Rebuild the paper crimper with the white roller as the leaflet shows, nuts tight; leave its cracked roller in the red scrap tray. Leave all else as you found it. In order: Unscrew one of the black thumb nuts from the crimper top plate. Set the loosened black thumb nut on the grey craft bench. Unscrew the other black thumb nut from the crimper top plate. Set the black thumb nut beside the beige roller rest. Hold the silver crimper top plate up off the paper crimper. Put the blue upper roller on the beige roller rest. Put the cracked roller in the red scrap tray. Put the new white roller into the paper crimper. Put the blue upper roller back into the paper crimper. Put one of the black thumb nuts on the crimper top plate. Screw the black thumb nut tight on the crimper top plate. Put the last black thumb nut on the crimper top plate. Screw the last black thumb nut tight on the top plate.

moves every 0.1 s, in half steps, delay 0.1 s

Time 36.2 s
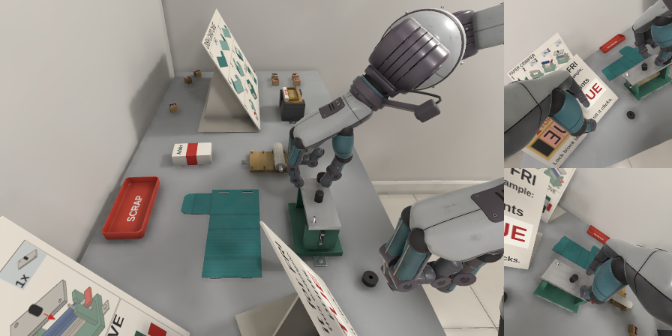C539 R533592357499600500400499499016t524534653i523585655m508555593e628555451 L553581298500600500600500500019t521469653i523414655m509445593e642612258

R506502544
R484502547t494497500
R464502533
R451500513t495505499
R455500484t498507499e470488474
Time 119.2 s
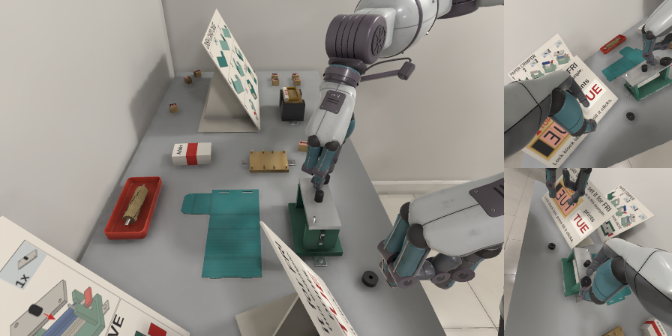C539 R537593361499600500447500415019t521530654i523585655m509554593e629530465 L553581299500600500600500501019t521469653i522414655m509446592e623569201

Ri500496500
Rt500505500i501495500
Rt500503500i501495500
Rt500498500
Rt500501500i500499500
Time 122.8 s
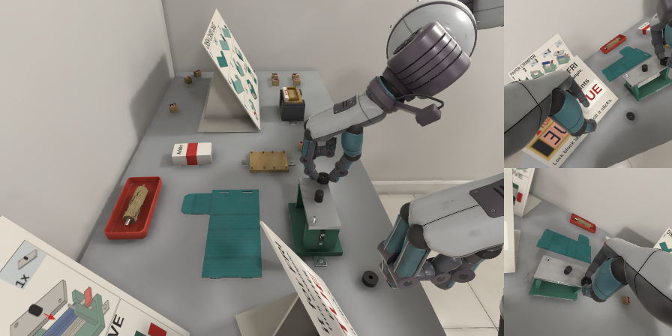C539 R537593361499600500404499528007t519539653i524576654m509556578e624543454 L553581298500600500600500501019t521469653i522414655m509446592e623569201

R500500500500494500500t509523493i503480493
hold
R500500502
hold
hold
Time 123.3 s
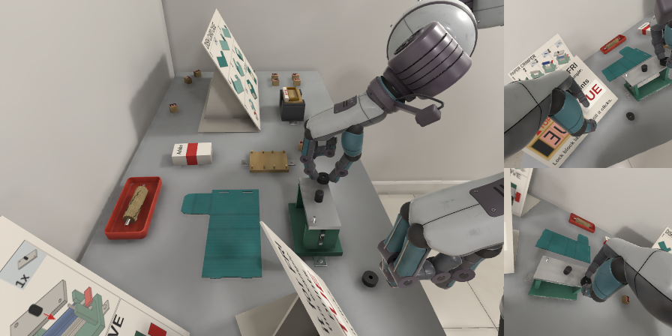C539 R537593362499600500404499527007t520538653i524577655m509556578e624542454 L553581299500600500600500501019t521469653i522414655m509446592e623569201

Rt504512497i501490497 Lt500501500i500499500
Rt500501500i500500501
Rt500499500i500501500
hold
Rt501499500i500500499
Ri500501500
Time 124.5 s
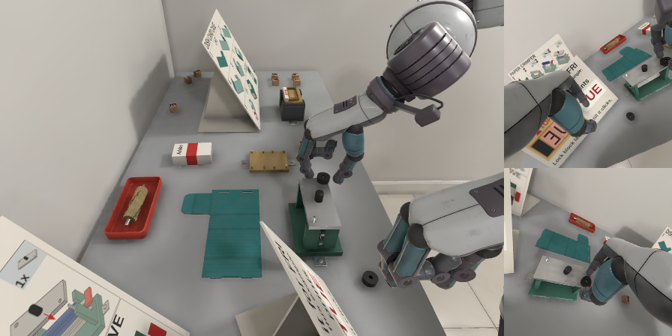C539 R537593362499600500404499527020t521530653i523586655m509555586e624542454 L553581299500600500600500501020t521470653i522413655m509446592e623569201

R500484500m500499505 L501512510
R500454500m500500503 L505532526
R499438520500496500500m500500502 L510554543
R502446558500490500500 L514572557
R502468594500486500500 L515580567
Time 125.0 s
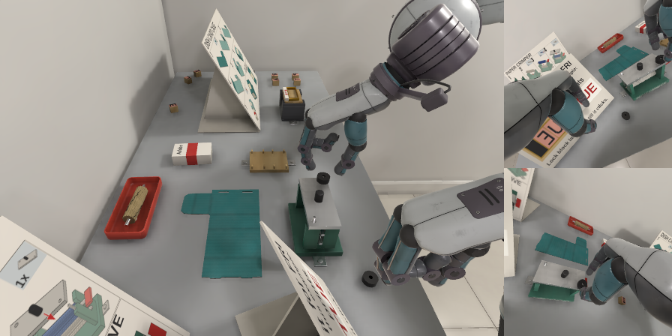C539 R537584364499600500403499525019t521530653i523585655m508554592e625538459 L554588304500600500600500501021t521470653i522413655m509446592e624576207

R503490613500484500500e569474582 L515580571
R503502617500482500500e577474581 L514570561
R503506617500480498500e581476576 L510556545
R503506617500482498500e582480570 L506536527
R503506615500482500500e579480562 L504518514
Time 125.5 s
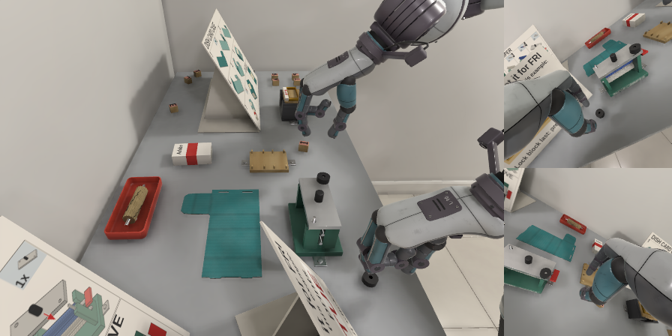C539 R538582391500600501400500510019t521530653i523585655m508554593e644532477 L557605319500600500600500501021t521470653i522413655m509446593e626586217

R504504602498484500500e569482551
R503504582498486500500e553484537
R501504554500492500500
hold
R501500504
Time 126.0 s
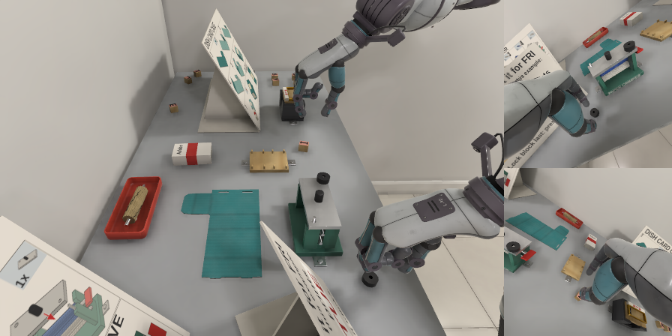C539 R538583412499600501400499499019t521530653i523585655m508554593e655529486 L558606320500600500600500501021t521470653i522413655m509446593e626586217

hold
hold
L484518504
L473536506
L476548505
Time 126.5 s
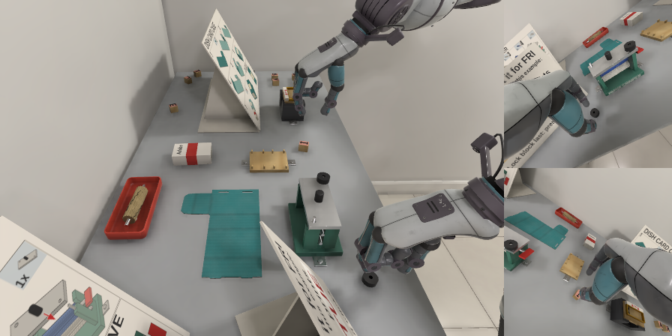C539 R539583412499600501400499499019t521530653i523585655m508554593e656529486 L556609320500600500600500501021t521470653i522413655m509446593e626587218

L488542502
L498528500
hold
hold
hold
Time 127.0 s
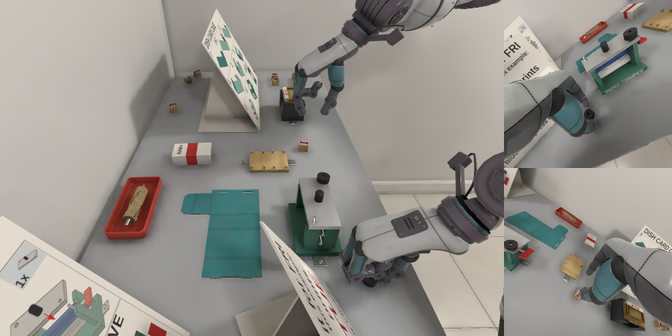C539 R539583412500600501400500499019t521530653i523585655m508554593e655529486 L554616320500600500600500501021t521470653i522413655m509446593e628588219

hold
Lt500496500i500503500
Lt500494500i500504500
hold
Lt500495500i501504500
Lt500495500i501504500
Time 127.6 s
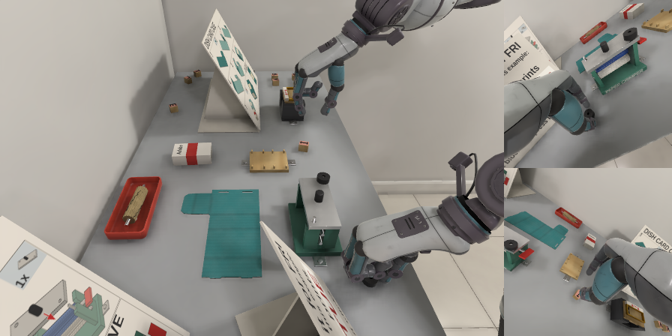C539 R539583412500600501400500499019t521530653i523585655m508554593e655529486 L554616320500600500600500501013t521465653i523417655m509446592e628588219

Li501504500
Lt500495500i500504500
Lt500497499i500502499
Lt501491497i501508498m500500497
Lt501485495i502514496m500501496
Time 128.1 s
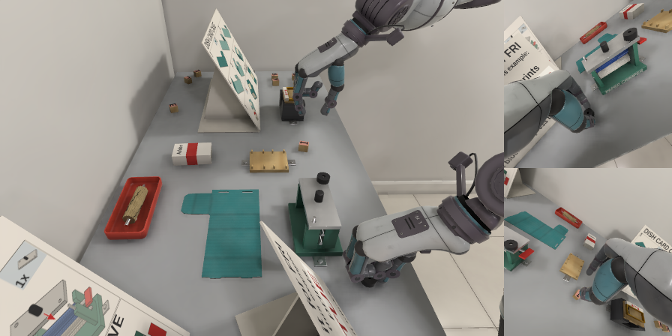C539 R538583412500600501400500499019t521530653i523585655m508554593e655529486 L554616320500600500600500501008t521461653i523420654m509446592e628588219

Li502515496
Lt502485496i502516496m500500496
L502486500m500500496e493494495
L502462500m500500496e482490498
L498432500m500500496e470488504
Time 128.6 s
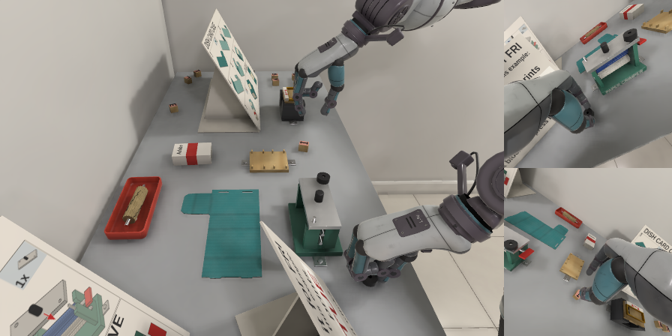C539 R538583412500600501400500499019t521530653i523585655m508554593e655529486 L554613320500600500600500501006t521460653i523421655m509447585e627587218

L492412503e458488516
L485402510500500500500m500500496e445488527
L474404518e435490541
L458422530e431494556
L435450543m500499498e430496568
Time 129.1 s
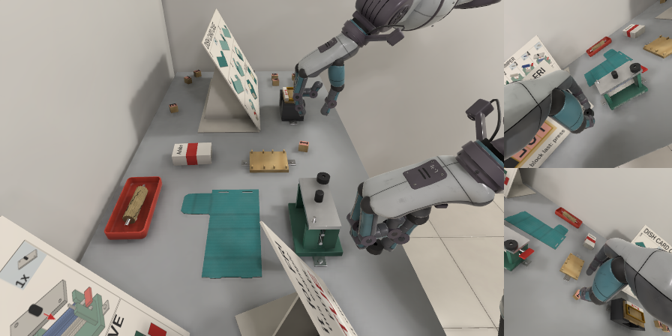C539 R539583412500600501400500499019t521530653i523585655m508554593e655529486 L549591324499600500600501501006t521460653i523421655m509447581e614585226

L420476553e435498573
L416490553e443498570
L429500546m500498499e457498556
L448512535e475500538
L470514520
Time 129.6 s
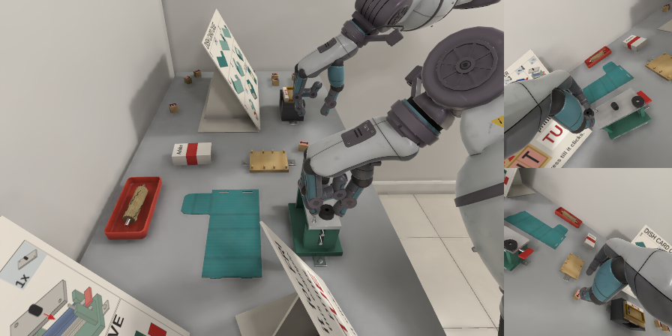C539 R538584412500600501400500499019t521530653i523585655m508554593e655529486 L531588335501600500600499501007t521460653i523421655m509444578e601584241

L487510508
hold
hold
hold
hold
L500502500
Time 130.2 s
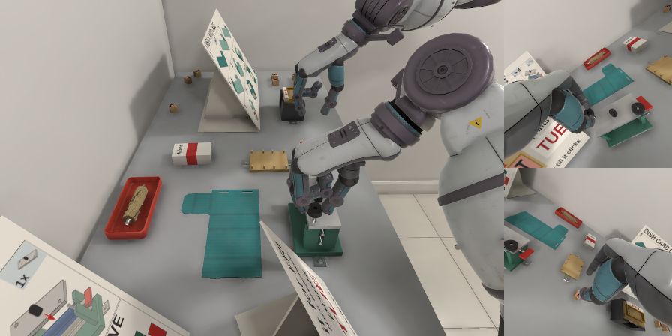C539 R538583412500600501400500499019t521530653i523585655m508554593e655529486 L529590336500600500600500501007t521460653i523421655m509444578e601584242

L500504500
L498506498
L498508498
L500508500
hold
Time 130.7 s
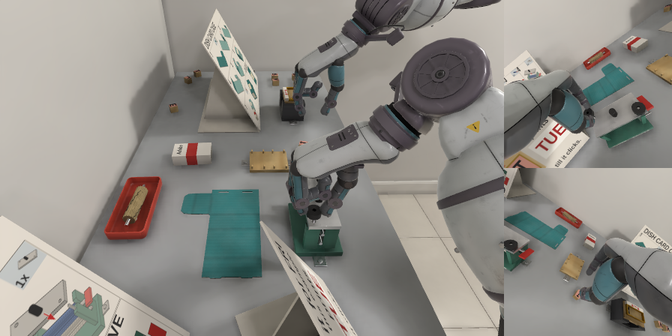C539 R538583412500600501400500499019t521530653i523585655m508554593e655529486 L529591336500600500600500501007t521460653i523421655m509444578e601585242

L500506500
L500506500
L500510500t504485495
L500512500
L500514500
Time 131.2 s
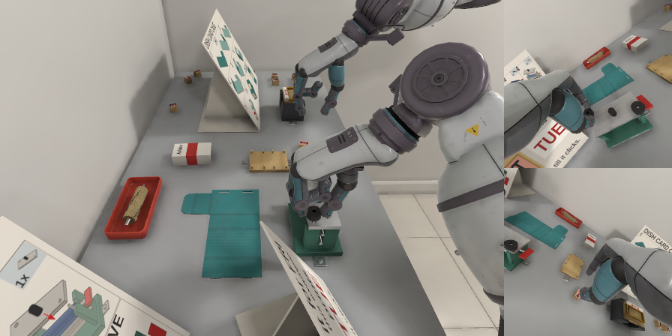C539 R539583412499600501400499499019t521530653i523585655m508554593e655529486 L529592336499600500600501501007t521460653i523421655m509444578e602585242

L500500500
hold
hold
hold
hold
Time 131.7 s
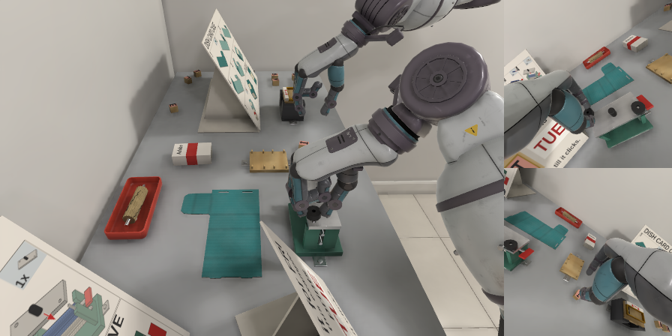C539 R538583412500600501400500499019t521530653i523585655m508554593e655529486 L529592336500600500600500501007t522460652i523421655m509444578e602585242

hold
L502496500
L502490500
L502490500
hold
hold
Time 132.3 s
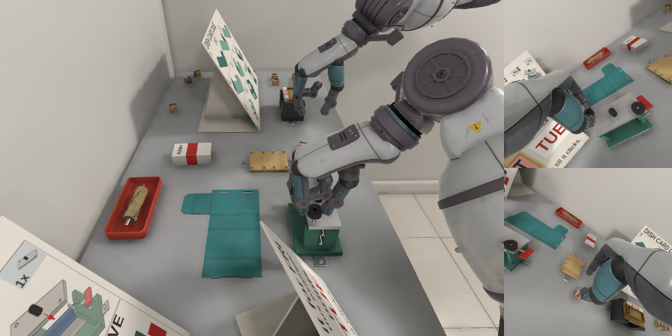C539 R538583412500600501400500499019t521530653i523585655m508554593e655529486 L529590336500600500600500501007t522460652i523421655m509444578e601585242

Lt502486496i502515495
hold
hold
hold
L502502500
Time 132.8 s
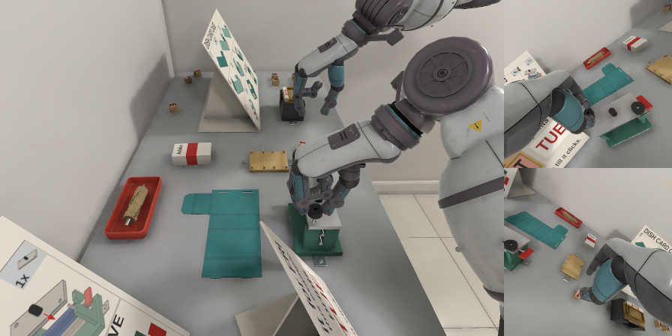C539 R538583412500600501400500499019t521530653i523585655m508554593e655529486 L529590336500600500600500501007t522460653i523421654m509444578e601585242

L502504500500500498500
L502506500
L500506500
L500506500
L500506500
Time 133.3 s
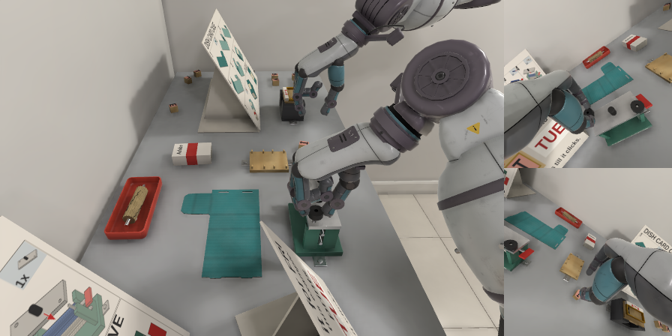C539 R538583412500600501400500499019t521530653i523585655m508554593e655529486 L530592336501600500600499501007t522460653i523421654m509444578e602585242

L500506500
L500510500
L500512500
L500510500
hold
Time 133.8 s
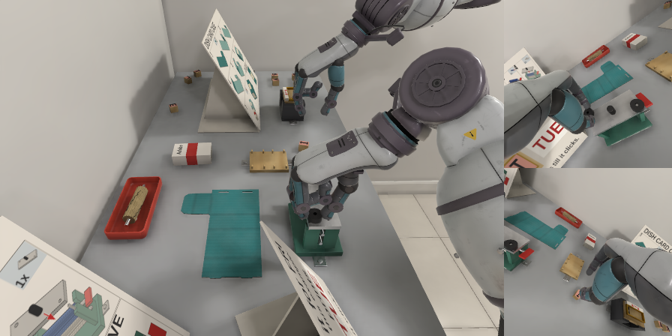C539 R538584412500600501400500499019t521530653i523585655m508554593e655529486 L530594336501600500600499501007t522460653i523421654m509444578e603586242

hold
Lt501489497i502511497
Lt500496499i500504499
Lt500501500i500499500
hold
Lt500501500
Lt500501500i500499500
Lt500503500i499498500
Lt500505500i499496500
Lt500503500
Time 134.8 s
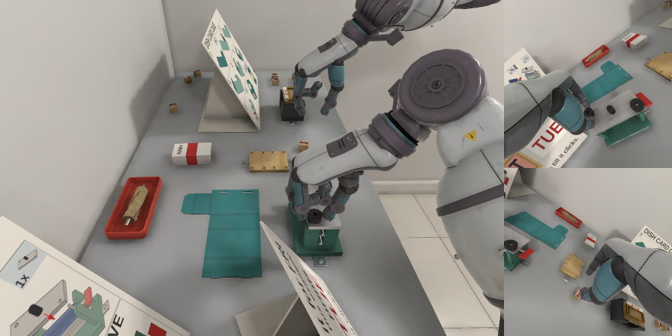C539 R538583412500600501400500499019t521530653i523585655m508554593e655529486 L530594336501600500600499501014t522465653i523417655m509444578e603586242

Lt500504500i500498500m500501506
L498500500m500502509
L490498499m499501510
L482496498t500502500m499501508
L476496485m500500506
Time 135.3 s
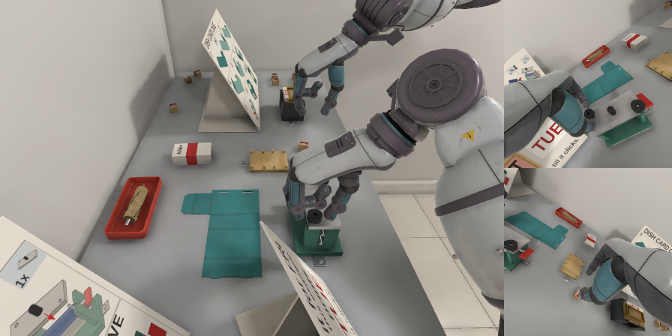C539 R539583412500600501400500499019t521530653i523585655m508554593e655529486 L528593336501600500600499501018t522469653i523415655m508446589e602585242

L474498471m500500503
L464500472t499497500
L456500486t499493500
L457502514t500491499
L468502534t503490499
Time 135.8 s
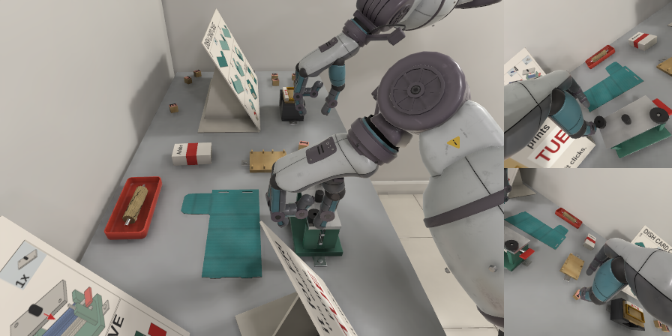C539 R539583412499600501400499499019t521530653i523585655m508554593e655529486 L520593332501600500600499501022t517472653i523415655m508446592e600583241

L492502545t505492499e482502535
L514500547t509496500
L534500532t508501501
L544500510t504503501
L540500483t500505501m500500501
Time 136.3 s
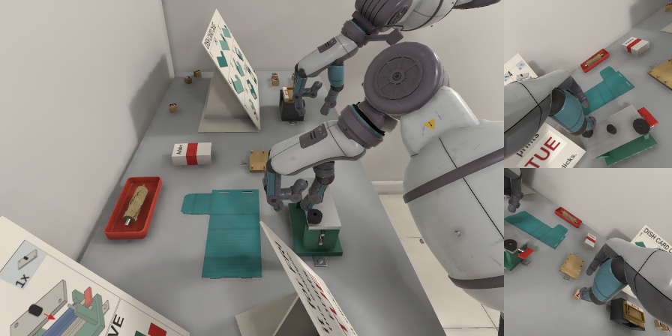C539 R539584412500600501400500499019t521530653i523585655m508554593e656529486 L523593341500600500600500500013t525464653i523415655m508446592e599585247

L530500466t497505501
L506502457t496505500
L484502456t493503500
L464502469500500500500t493500499
L454502486t494495499
